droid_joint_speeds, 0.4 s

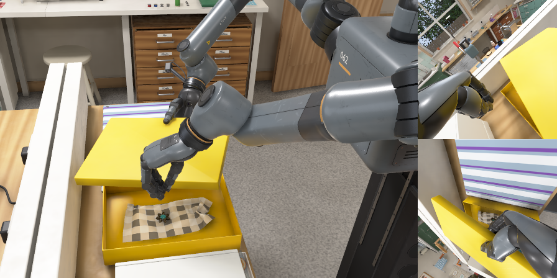R joints 94 96 -124 115 -165 -26 66, 506 -211 195, 52 84 15, 4 15 -99, 0, tips 17 37 122, 24 52 123, 6 51 122, -13 49 119. L joints 120 68 -124 130 58 -45 91, 542 90 254, -1 0 -100, -99 17 1, 0, tips 16 -42 123, 24 -53 124, 6 -51 125, -13 -52 121. Torso joints 699. Camera 597 738 834, -17 -79 -58, -98 18 4

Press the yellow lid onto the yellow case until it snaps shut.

[0.20, -0.60, -0.27, -0.41, 0.00, -0.39, -0.09, 1.00, 0.000, 0.000, 0.000, 0.000, 0.000, 0.000, 0.000, 0.000, 0.000, 0.000, 0.000, 0.000, 0.00, 0.00, 0.00, 0.00, 0.00, 0.00, 0.00, 1.00, 0.000, 0.000, 0.000, 0.000, 0.000, 0.000, 0.000, 0.000, 0.000, 0.000, 0.000, 0.000, 0.000]
